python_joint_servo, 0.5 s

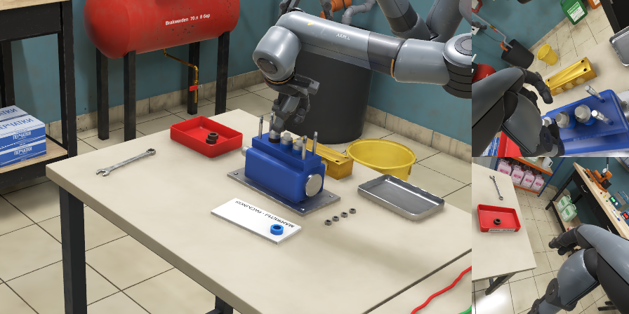R joints 9 10 -18 135 -2 -106 22, 480 -174 263, 0 0 -100, 100 0 0, 96, tips 17 -13 122, 29 106 123, 6 107 125, -18 107 121. L joints 37 57 -38 93 103 -82 -88, 535 217 142, 12 -6 -99, 45 90 0, 19, tips 17 -22 108, 26 -71 109, 6 -44 75, -13 -40 67. Torso joints 739. Base. Camera 634 1745 787, 0 -90 -43, -100 -3 5
right.servo_j([0.164, 0.168, -0.306, 2.356, -0.026, -1.852, 0.382])
right.gripper.move(0.096)
right.move_thumb(0.017, -0.013, 0.122)
right.move_index(0.029, 0.106, 0.123)
right.move_middle(0.006, 0.107, 0.125)
right.move_ring(-0.018, 0.107, 0.121)
left.servo_j([0.652, 0.990, -0.661, 1.619, 1.801, -1.429, -1.542])
left.gripper.move(0.019)
left.move_thumb(0.017, -0.022, 0.108)
left.move_index(0.026, -0.071, 0.109)
left.move_middle(0.006, -0.044, 0.075)
left.move_ring(-0.013, -0.040, 0.067)
torso.move(0.739)
base.move(0.000, 0.000, 0.000)

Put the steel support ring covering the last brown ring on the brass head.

right.servo_j([0.164, 0.168, -0.306, 2.358, -0.027, -1.852, 0.382])
left.servo_j([0.625, 1.039, -0.621, 1.698, 1.801, -1.370, -1.403])
left.move_thumb(0.018, -0.022, 0.108)
left.move_middle(0.006, -0.044, 0.074)
left.move_ring(-0.013, -0.040, 0.066)
